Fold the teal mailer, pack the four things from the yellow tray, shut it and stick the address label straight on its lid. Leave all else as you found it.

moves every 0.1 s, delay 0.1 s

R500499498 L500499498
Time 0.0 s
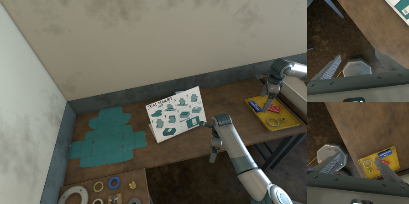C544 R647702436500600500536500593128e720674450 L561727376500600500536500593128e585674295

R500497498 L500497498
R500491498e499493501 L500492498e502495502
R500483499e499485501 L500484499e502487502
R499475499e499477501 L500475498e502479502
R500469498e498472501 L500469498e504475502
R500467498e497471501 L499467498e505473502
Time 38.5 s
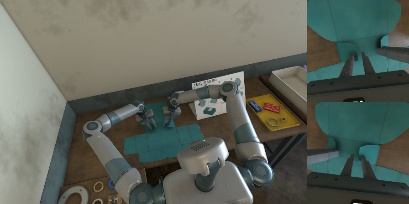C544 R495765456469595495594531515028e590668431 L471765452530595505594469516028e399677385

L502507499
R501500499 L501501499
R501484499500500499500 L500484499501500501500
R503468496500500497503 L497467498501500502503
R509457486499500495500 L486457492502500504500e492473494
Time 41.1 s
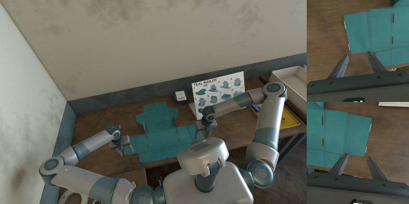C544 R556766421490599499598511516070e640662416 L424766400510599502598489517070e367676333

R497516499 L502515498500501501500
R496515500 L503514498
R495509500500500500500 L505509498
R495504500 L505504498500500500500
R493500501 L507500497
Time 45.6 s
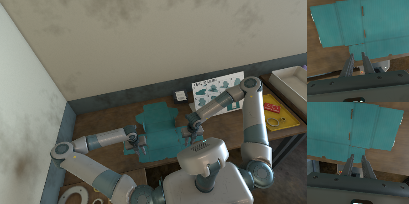C544 R533762408489599499598511516028e615659425 L450762394511599502598489516028e373674349

R510507496
L497502500
hold
hold
hold
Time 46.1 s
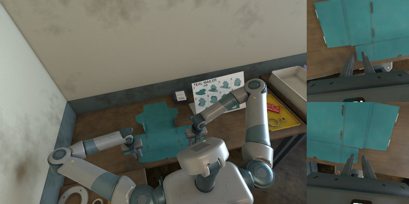C544 R538766408490599498598510516028e620661425 L445766393510599501598490516028e371676345

hold
hold
R500500500 L501499501
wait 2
L500499499
R500499499
hold
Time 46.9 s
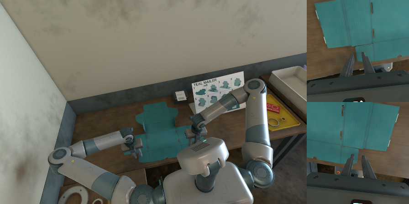C544 R538766409490599498598510516028e619662425 L445766393510599501598490516028e371676346

hold
R512498501500500500519 L490498507500500500517
R525496502500500500540 L480497515500500500540e486500487
R538495504500500500526 L469496524500500500540e479501480
R543497505 L465497528500501500510e479502479
R541504507 L467503529
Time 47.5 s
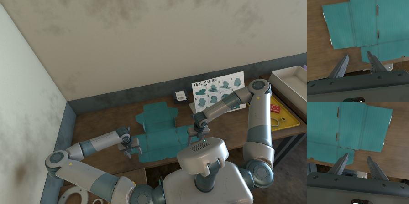C544 R545765413490599498598510516070e630662421 L436766395510599501598490516070e368677338

R534512509 L474510527
R522516507 L484515519
R511516505 L493516510
R503511501 L498511503501500500500
hold
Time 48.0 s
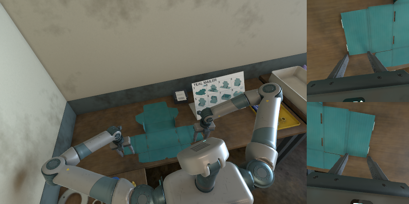C544 R554770420490599498598510516070e637666418 L425770400511599501598489515070e367679335

R500501499
Re498499502
L501501499
hold
hold
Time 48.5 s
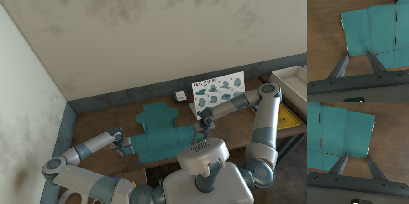C544 R554771421490600499598510516070e636666419 L425771400510599502598490515070e367680335

R499500500 L502500499
R497499501500501501500 L504499499
R496499502 L505499499
R496498502 L506499499
R496498501 L505498498
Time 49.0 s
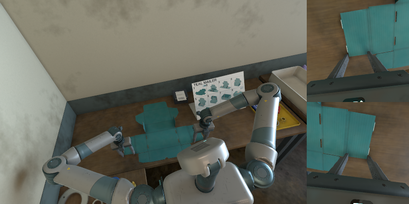C544 R553771421490600498598510515071e635666419 L425771400510600501598490516071e367680336

L504498498
R497498499
R497497499 L504497498
R497496499 L504496498
R497494500 L504494498
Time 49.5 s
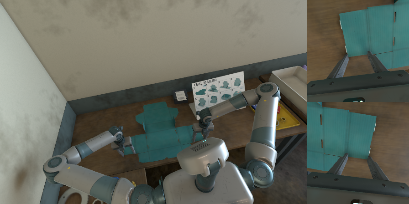C544 R552770421491600498598510515072e635665420 L426771401510600501598490516072e368679337

R496491500 L504490498
R496488500 L504487498
R496490500 L504489498
hold
hold
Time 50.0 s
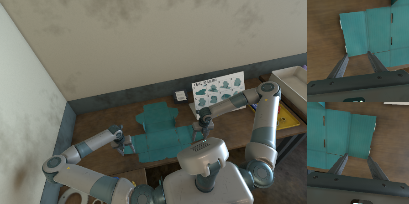C544 R552767421491600498598509515072e635663419 L426767401509600501598491516072e368678337

hold
R495493501499499494500 L506493497502500506500
R492488501497499486500e462477532 L508488496504500514500e529481527
R488484503495499481500e445469544 L512484496505500519500e544473536
R485483504494500479500 L515483495505500521500
R482483505494500479500 L518483495506501521500
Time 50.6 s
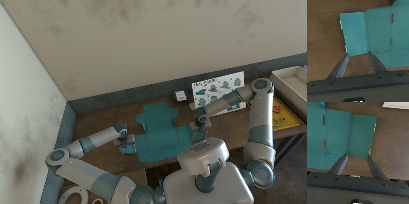C544 R551764420505600501599495516072e622657422 L428764401495600499599505516072e372673345

R478484506495500480500 L522484493506501520500
R473487507497499485500 L527487492505501515500
R468490508498499491500 L532490491503501509500
R465495509500499499500 L536495490500501501500
R464500509502499507500e483504509 L537500489498501494500
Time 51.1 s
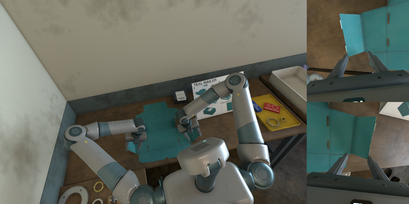C544 R542757419534594505593466514073e590648426 L436757402466594495593534515073e388663370

R464505509504499515500 L537504489496501485507
R464508509506499521507 L537508489494501478500
R465513509506499526500 L535513490492500474500
R468518508506500528500 L532518491491500473500e465527489
R473523507505500527500 L527524492491500474500e463531488
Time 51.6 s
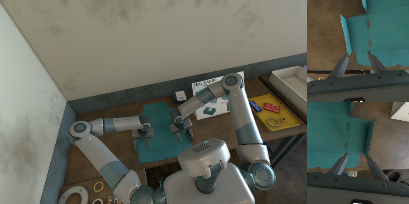C544 R525755416516599504597484516070e590650426 L453754405484599499597516515069e389664372

R479528505505500524500 L522528494492500476500
R486532503503500517500 L515532496494500483500
R485524502 L514524495
R490518499e498515506 L510518494
R494515499501500502500 L506514495
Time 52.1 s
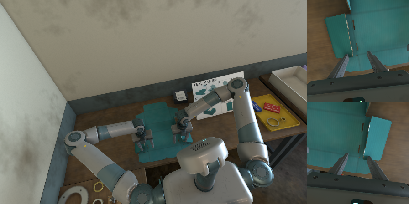C544 R517765416492600498598509516071e599661429 L461765407509600501598491515070e383674367

R497509500 L504509497
R498502500 L503502498
R496487500 L505487498
R493472499500500501492 L506472496500500500492
R495462492 L502462490e497477495
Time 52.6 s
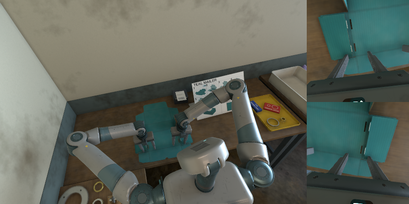C544 R515767415490599498598510516071e597663430 L463767406510599501598490515070e384676368

R500462481500500500484 L492462483500500500481
R512477468 L475477478
R524496461500500500488e525493481 L461495479500500500487
R535515466e533507480 L453514488
R540525475500500500493e537515480 L454525499499500500493
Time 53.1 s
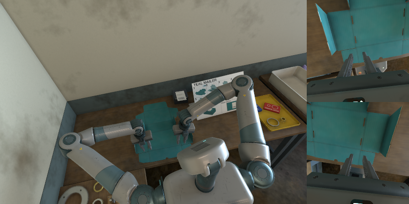C544 R521756408490599499598510516035e603655427 L460756398510599502598490515035e379670360

R539527484 L461528506
R532524490 L469524507
R520515494 L481515505
hold
hold
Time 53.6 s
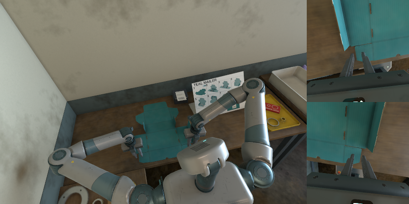C544 R536766408490599498598511516028e618661425 L445766393511599501598489515028e370678344

R501500499
L500499499
hold
R500503499 L501502498
R499509500 L504508497501499500500
R498515500 L506514496
R497516500 L506515497
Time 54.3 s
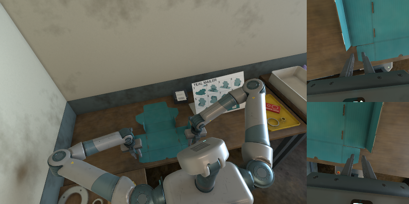C544 R537767408490599499598510516028e618662426 L444767393511599501598489516028e370679344

R496512500 L505512497
R496506500 L505506498
R496501500 L505500498
R495500500 L506499497
R495500501 L506499498
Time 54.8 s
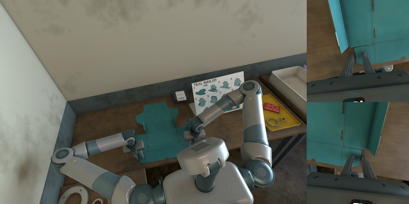C544 R535771407490600499598510516028e615666427 L447771393510599502598490516028e372681348

R496499501 L504499498
R497499500 L503498498
R497498500500500501500 L503498498
R497497500 L504497498
R497496500 L504496498
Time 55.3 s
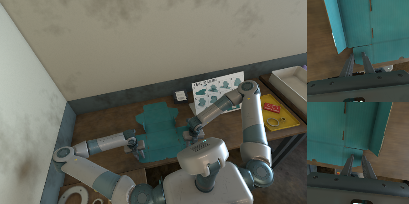C544 R534771407491600498598509516029e614666428 L448771393510600502598490516029e372681349

R497493500e499494499 L504493498e503494502
R496490500 L504489498
R495486500 L505485498
R493482501 L507482498
R491480502 L510480497
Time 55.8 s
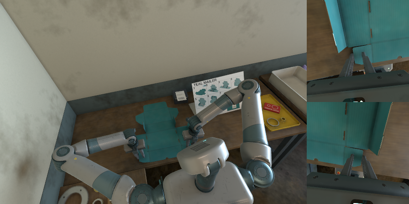C544 R534769407491600498598509516030e613663427 L448769393509600502598491516029e373678349

R488479503 L513479496
R484479504 L516479495
R481479505 L519480494
R477482506e484488507 L523482493
R473485507 L527486492
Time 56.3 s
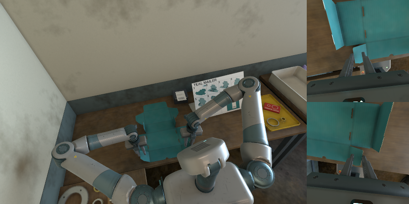C544 R530760407492600498598508515030e610657426 L452760394509600502598491516030e375673352

R469490508 L530490491
R468496508 L532497491e529492518
R467503508501499504500 L533503491499501496500
R468508508502499507500 L533508491498501493500
R469514508502500510500 L531513491497500491500
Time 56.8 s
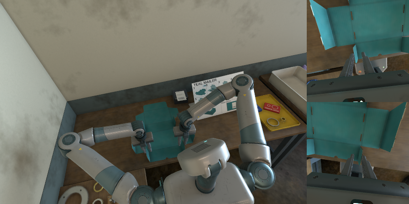C544 R518754405491600499598509515028e599652426 L464754396509600502598491516028e382668363

R472519507503500511500e500524509 L529519492497500489500
R476524506503500511500e500528509 L524524493497500489500
R481528504502500510500e504530508 L520528494497500489500
R482521504503500510500e507527505 L517521494498500489500
R488519501503500509500e508528503 L513519494499500491500
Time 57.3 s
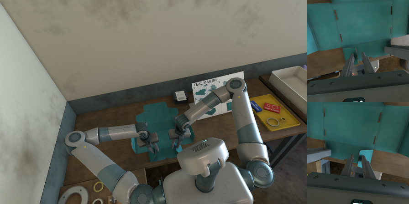C544 R506761403477597496596523515028e596661429 L476761398523597503596477516028e383675367

R492518499503500507500e508525502 L508518495499500493500
R496515500e505519502 L505515498
R499511500e504512501 L503510499
R500505500500500501500e502506500
R500493499e502495498 L501495499
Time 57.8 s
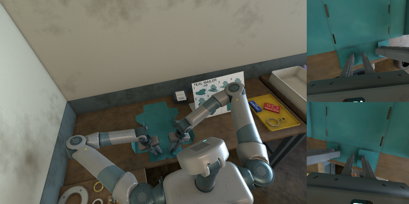C544 R503768402468595495594532515028e597670431 L479768398532595505593468515027e382682366

R500475499500500499500 L501483499500500501500
R504458502499500498505 L501468498
R511447508497499497500 L500456497501500502500
R524453516493499496512 L494456493500501505497
R538469526490498497500 L488464490497501508500e505472498
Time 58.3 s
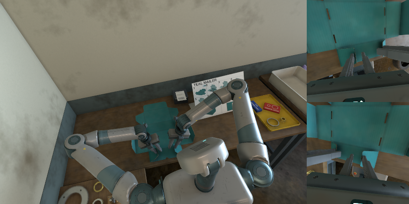C544 R503757404470595494594530515033e599662429 L479759398531595505594469515028e382677365

R548485534487498497513 L480476486494501511495e505477498
R552495538486497498500 L475487484492502514500e505481500
R548502542485497498500 L470494481490502515495
R540507547485497497500 L468497480490502516500
R531513552486497497500 L468500480490502516496
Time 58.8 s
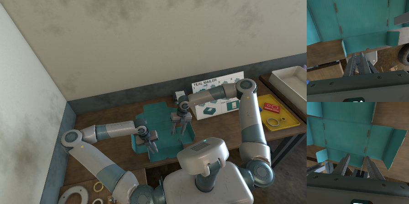C544 R515749427483596477597521514058e607666429 L473749389519598489597483517015e383667365

R522517555487497497500e461529531 L470503482490502516500
R517519554488498497503e452528533 L474508485492502513496
R513518550489498497500 L481515489495501509500
R512517546490498497500 L485522491498501505495
R510515540491498497500 L491525494
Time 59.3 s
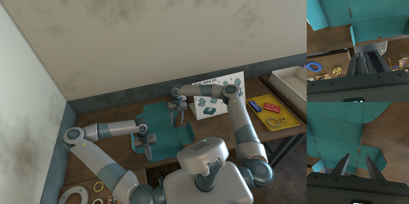C544 R514756450493592462598513515061e591676433 L466752379507596472599498516004e385667367

R509514534493499497500 L495524497501500501500
R506510525495499497500 L499520500
R504506514
L501505499
hold
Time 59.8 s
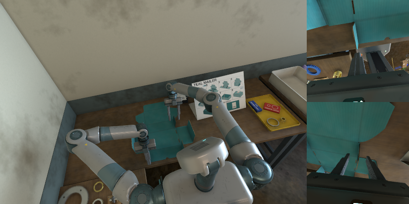C544 R511761464500588453598508515061e568687432 L464761377505596471599500516000e385672368

hold
L501499499
R500500499500500500489 L501499500
R500503500 L503499502502500500500
R500505500500499500470 L505499504504500499500
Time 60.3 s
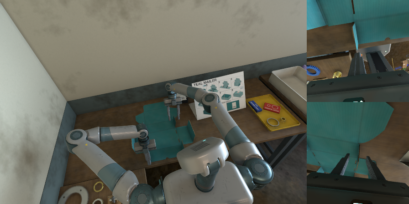C544 R511761464501589454599507516054e567687431 L464762377505596471599500516000e385673368

R500505499 L506499507506499499500
R500503499500499500477 L505499508507499498500
L504499508507500498500
L503500508507500498500
L503500509
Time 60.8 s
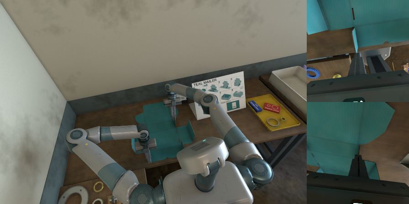C544 R511763464502589454598507517002e564689431 L464761381503598480599500517000e385672369

R500500498501500500500 L503499510
R500498496506500499500 L504496511e504496501
R499496494511499497500 L504493512e503493500
R499494492516498496500 L504489513
R498492490519498496500 L505486515
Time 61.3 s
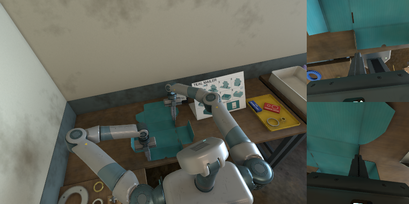C544 R511762464501591459599506515002e570685432 L464761385503598482599500517000e385670369

R497492488521498495500 L505483516
R497491487522498495500e534464481 L506482518
R497492487522497494500 L507481520
R497492486522497494500 L507482523
R496493486522497494500 L508485525
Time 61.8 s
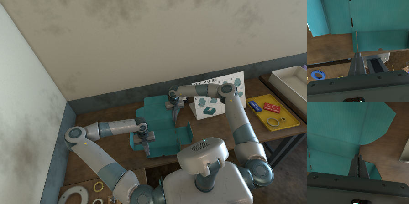C544 R512759461495599490598506517003e589670432 L462754392503598482599500517000e386667369

R496494486522497494500 L509488528
R496496486522497494500 L509491529
R497497486522497493500 L509494530
R497498485522498493500 L509499530
R497499486522498493500 L508505530
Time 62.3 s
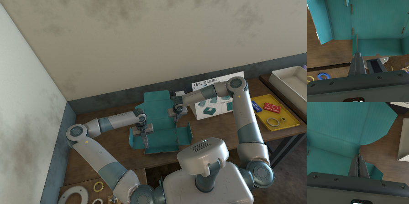C544 R513757456489596524598506519004e597657428 L461749403503598482599500517000e388665371

R497500487521498493500 L507510528e513505507
R497502488521498493500 L506513524
R497503488521498492500 L504514518
R497504488521499492500 L501513510
R497506488521499492500
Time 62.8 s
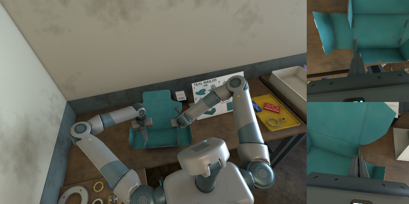C544 R514756450483581556597505522003e595656428 L459750414503599483599500517000e392666375

R498508489521499492500
R498509489521500491500e469534523
R498511491520500491500e464537523
R499511492517501493500e466536519
R500510496510501495500
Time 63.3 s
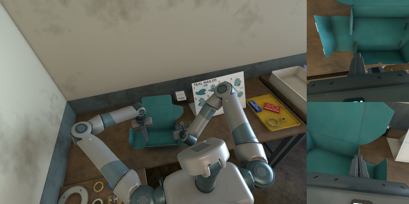C544 R514758444479555581597502524002e582669431 L459750416503599484599500517000e392666375

hold
R502506501499501499500
R503506502
hold
L498508497499501501500
R502505502495504500500 L499505498499507501500
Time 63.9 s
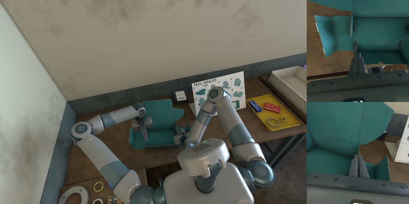C544 R514759443478545586597501524002e575675432 L459750416503599484599500517000e392666375

R500503503493508501500 L499503500498514501500
R498501504490511502500 L499504504498514501500
R497500504490512502500 L499506508
R498500502492508502500 L498508510
L498510511
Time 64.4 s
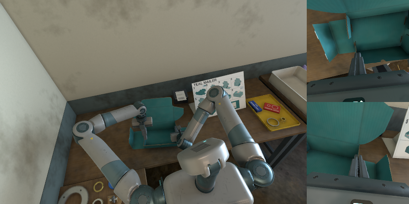C544 R513758443489553584599501512002e573673431 L458750418500599483600500504000e393666377

L497512511
L497512511
R499503499501501499500 L497513511
R499504498504501498500 L497514510
R498505497506500497500 L497513507
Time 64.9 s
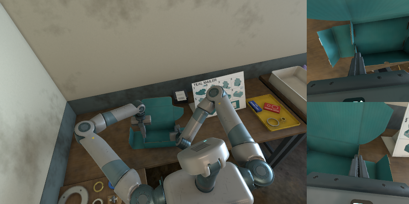C544 R513758443491554584599501510002e573673431 L455752423500599483600500503000e394668378

R499507497506500497500 Le502504502
R499507498504500498500
hold
hold
hold
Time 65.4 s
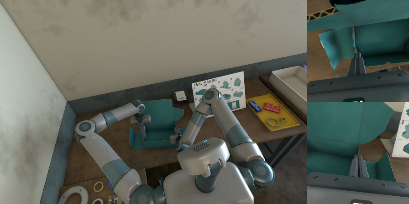C544 R513759442491547588600501510002e568677431 L455753424500598483600501503000e395668379

L497493500502500497519
L496479502503500495540
L494471505504500494540
L494469507504500495540
L493474510503500496500
L491478511503500497532
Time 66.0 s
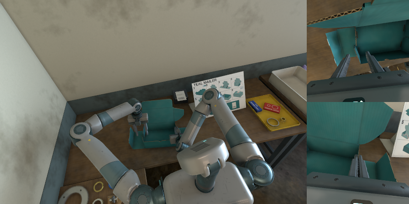C544 R513759442491547588600501510002e568677431 L452746425504599488600497503073e390666374

L489483512502500497500
L487489512503500496522e486498492
L481504514504500494500e477506489
L477520515505499493500
L482539511504499494500
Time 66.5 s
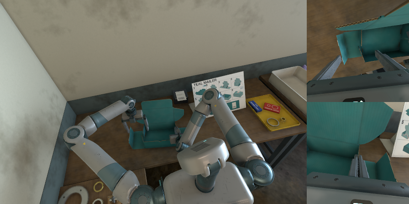C544 R513759442491547588600501510002e568677431 L445740428507600495600493503126e386665367

L491551506503499497495
L501558500
L507557497e508525509
L508548496
L507536497
